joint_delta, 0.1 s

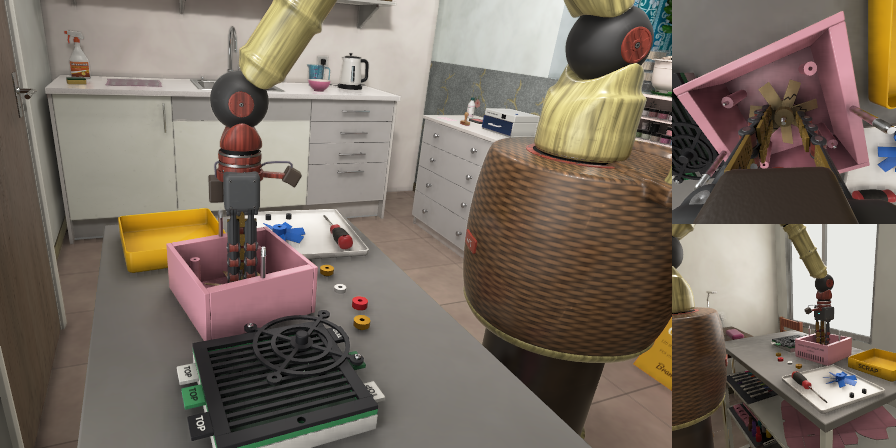R joints -14 32 42 72 1 33 -1, 627 147 56, 0 1 -100, 24 -97 -1, 39. Torso joints 368. Camera 510 848 434, -4 -93 -37, -100 2 7

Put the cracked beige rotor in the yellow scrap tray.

R500500500500500500500488
